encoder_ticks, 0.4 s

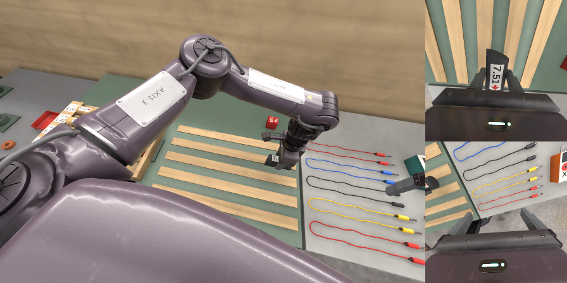R joints -15 127 11 117 -66 28 133, 409 -369 257, 0 0 -100, -1 -100 0, 110. L joints 93 -6 -112 70 -70 10 90, 480 -78 86, 0 0 -100, 98 21 0, 47. Torso joints 779. Base. Head 26 57. Camera 120 27 652, 49 24 -84, 43 -90 0
1874,3495,2178,3381,1300,2364,3558,110,3108,1979,773,2846,1255,2162,3066,47,779,0,0,2048,2341,2696

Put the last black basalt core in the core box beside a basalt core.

1875,3496,2179,3382,1300,2365,3559,110,3181,2116,763,3045,1269,2164,3115,30,778,0,0,2048,2341,2696
